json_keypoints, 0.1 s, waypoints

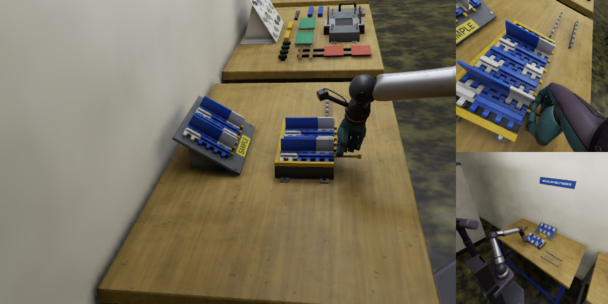R 585 143 38, 24 33 -91, -2 -94 -35, 0, tips 17 38 105, 19 53 108, 7 45 63, -10 42 57, -22 42 51. Base. Camera 595 1514 766, 20 -87 -45, -98 -18 -8
{"arm": {"points": [556.1, 102.9, 147.3, 584.9, 152.3, 41.4, 584.6, 133.6, 34.4], "thumb": [17.0, 37.6, 105.3], "index": [19.0, 52.6, 108.0], "middle": [6.8, 45.0, 62.8], "ring": [-9.8, 42.4, 56.6], "little": [-22.0, 42.1, 51.2]}, "base": [0.0, 0.0, 0.000]}

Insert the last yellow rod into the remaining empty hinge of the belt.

{"arm": {"points": [556.5, 104.0, 147.0, 585.2, 153.5, 41.0, 584.9, 134.7, 34.1], "thumb": [18.0, 40.6, 104.3], "index": [20.0, 49.6, 106.0], "middle": [6.8, 45.0, 62.7], "ring": [-9.9, 42.6, 56.5], "little": [-21.6, 41.9, 51.6]}, "base": [0.2, 0.3, 0.000]}
